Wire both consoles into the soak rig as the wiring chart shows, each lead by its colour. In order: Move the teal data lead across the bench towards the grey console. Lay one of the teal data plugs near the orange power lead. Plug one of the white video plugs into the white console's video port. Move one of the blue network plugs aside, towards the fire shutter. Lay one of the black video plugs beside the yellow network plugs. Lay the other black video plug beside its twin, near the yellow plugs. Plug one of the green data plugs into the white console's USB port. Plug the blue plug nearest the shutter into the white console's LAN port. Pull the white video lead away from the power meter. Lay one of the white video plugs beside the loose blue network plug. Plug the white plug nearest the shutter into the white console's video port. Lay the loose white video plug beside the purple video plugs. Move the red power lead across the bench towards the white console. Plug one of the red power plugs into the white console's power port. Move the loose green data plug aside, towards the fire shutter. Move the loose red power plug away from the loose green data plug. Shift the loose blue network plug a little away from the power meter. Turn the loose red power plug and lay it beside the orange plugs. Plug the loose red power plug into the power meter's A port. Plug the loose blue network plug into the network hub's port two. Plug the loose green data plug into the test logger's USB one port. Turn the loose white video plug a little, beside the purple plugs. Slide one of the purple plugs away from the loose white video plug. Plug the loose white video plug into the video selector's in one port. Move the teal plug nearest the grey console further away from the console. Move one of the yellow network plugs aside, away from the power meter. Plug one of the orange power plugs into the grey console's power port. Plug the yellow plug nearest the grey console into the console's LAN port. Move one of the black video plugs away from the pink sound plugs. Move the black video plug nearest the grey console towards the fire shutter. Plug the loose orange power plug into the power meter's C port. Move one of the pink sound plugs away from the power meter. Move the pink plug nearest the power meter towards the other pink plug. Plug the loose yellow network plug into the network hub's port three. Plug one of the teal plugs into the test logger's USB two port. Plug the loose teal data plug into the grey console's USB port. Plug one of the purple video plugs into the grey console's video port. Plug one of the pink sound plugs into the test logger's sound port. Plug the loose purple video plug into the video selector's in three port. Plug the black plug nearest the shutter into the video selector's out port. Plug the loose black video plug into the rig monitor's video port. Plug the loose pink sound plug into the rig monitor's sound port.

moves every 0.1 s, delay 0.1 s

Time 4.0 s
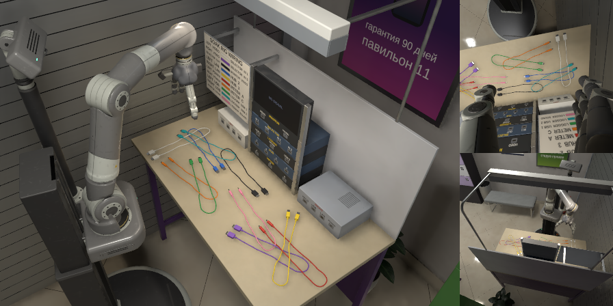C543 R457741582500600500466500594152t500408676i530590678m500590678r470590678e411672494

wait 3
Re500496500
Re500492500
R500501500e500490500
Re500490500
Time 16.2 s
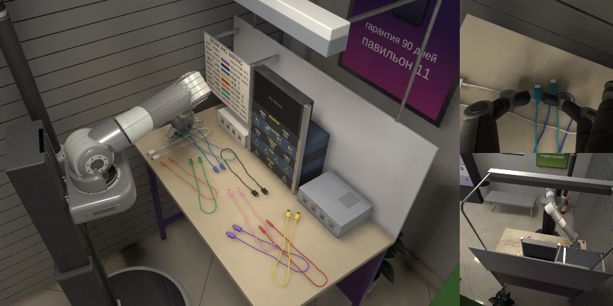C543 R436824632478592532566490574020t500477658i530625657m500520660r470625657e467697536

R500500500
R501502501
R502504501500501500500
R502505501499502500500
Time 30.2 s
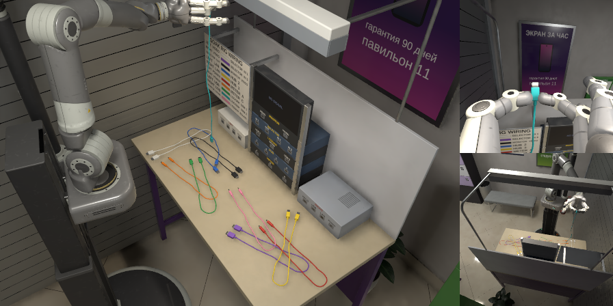C543 R483651605589503546546500411009t500481658i530597675m500513660r470597675e392615485

hold
hold
hold
hold
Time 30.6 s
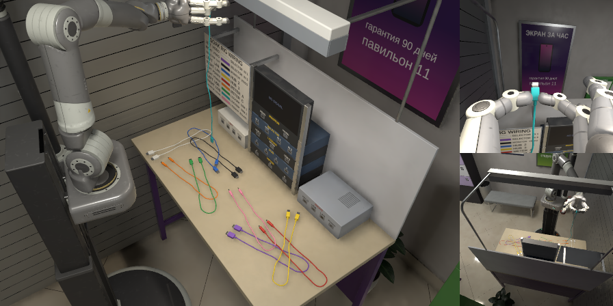C543 R483651605589503546546500411009t500481658i530597675m500513660r470597675e392615485

hold
hold
hold
hold
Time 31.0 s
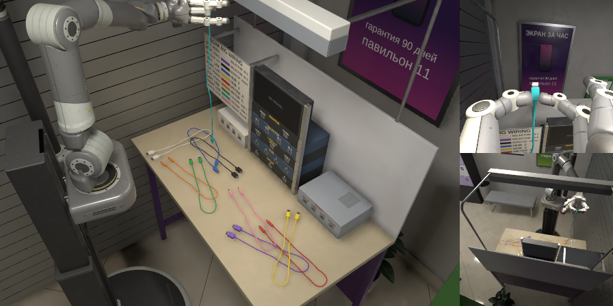C543 R483651605589503546546500411009t500481658i530597675m500513660r470597675e392615485

hold
hold
hold
hold
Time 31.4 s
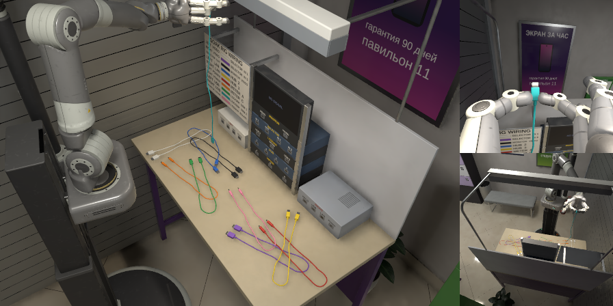C543 R483651605589503546546500411009t500481658i530597675m500513660r470597675e392615485

hold
hold
hold
hold
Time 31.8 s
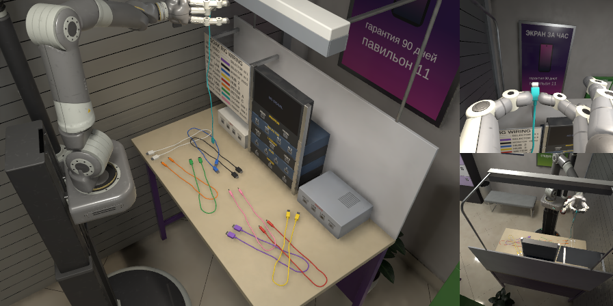C543 R483651605589503546546500411009t500481658i530597675m500513660r470597675e392615485

hold
R499500489499505501500
R499501478499510501500
R496501469499513502500m500493496
